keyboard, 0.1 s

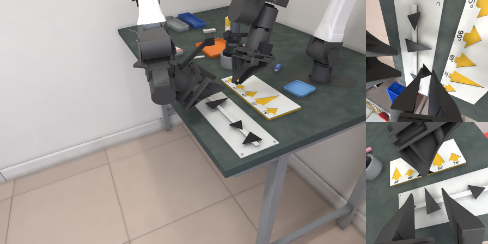R 64 359 640, 70 65 29, 31 8 -95, 56. L 125 370 664, -28 91 -31, 89 37 26, 19. Camera 446, -5 61 79, 100 9 0

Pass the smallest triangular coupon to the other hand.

R> d3 r1 w1 L> x2
